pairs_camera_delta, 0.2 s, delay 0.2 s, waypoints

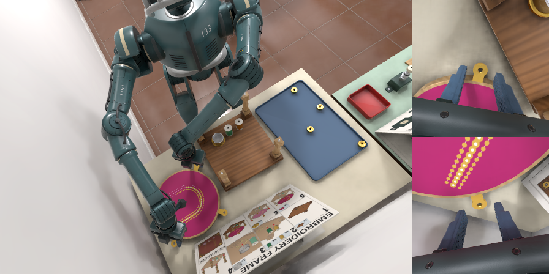R -118 373 898, 6 72 69, 95 18 -27, 42. L -42 102 994, 19 38 91, 95 18 -27, 42. Base. Camera 982, -18 -38 -91

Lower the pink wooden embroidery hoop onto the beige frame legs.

R: position x=+0 y=+14 z=+12 rotation rx=-0.1 ry=-0.1 rz=-0.2 | L: position x=+3 y=+8 z=+15 rotation rx=-0.2 ry=-0.2 rz=+0.1 | base forward=+0 left=+1 turn_left=+0.1
